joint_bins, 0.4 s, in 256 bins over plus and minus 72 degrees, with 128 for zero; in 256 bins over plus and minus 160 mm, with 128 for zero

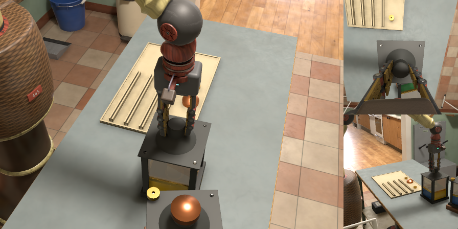R joints 3 33 22 72 0 53 -110, 721 -38 228, 1 0 -100, 96 28 1, 42. Torso joints 326. Base. Camera 977 -569 881, -31 62 -72, 88 47 2

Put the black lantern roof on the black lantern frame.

128 128 128 128 128 128 128 109 128 128 128 128
